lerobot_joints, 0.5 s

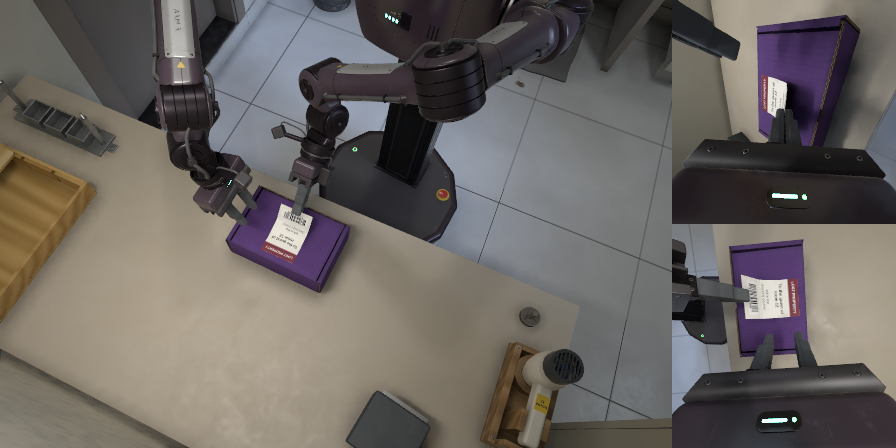R joints 102 35 -113 81 -60 28 -134, 562 -125 159, -4 37 -93, 99 10 0, 30. L joints 106 -13 -123 99 -71 -29 -60, 484 -52 115, 68 7 -73, -73 -7 -68, 0. Torso joints 723. Base. Camera 834 221 1048, -35 -18 -92, -51 86 3
{"right_j1.pos": 102.0, "right_j2.pos": 34.7, "right_j3.pos": -112.6, "right_j4.pos": 81.2, "right_j5.pos": -59.9, "right_j6.pos": 28.0, "right_j7.pos": -134.4, "right_grip.pos": 27, "left_j1.pos": 105.8, "left_j2.pos": -12.8, "left_j3.pos": -123.5, "left_j4.pos": 99.3, "left_j5.pos": -71.5, "left_j6.pos": -28.8, "left_j7.pos": -60.3, "left_grip.pos": 0, "t1.pos": 722.7, "forward.pos": 0.0, "left.pos": 0.0, "turn_left.pos": 0.0}

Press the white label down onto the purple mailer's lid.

{"right_j1.pos": 94.3, "right_j2.pos": 25.9, "right_j3.pos": -110.7, "right_j4.pos": 79.3, "right_j5.pos": -54.9, "right_j6.pos": 21.3, "right_j7.pos": -126.6, "right_grip.pos": 27, "left_j1.pos": 103.5, "left_j2.pos": -14.2, "left_j3.pos": -125.2, "left_j4.pos": 98.2, "left_j5.pos": -70.8, "left_j6.pos": -30.3, "left_j7.pos": -59.4, "left_grip.pos": 0, "t1.pos": 722.5, "forward.pos": 0.2, "left.pos": 0.0, "turn_left.pos": 0.0}
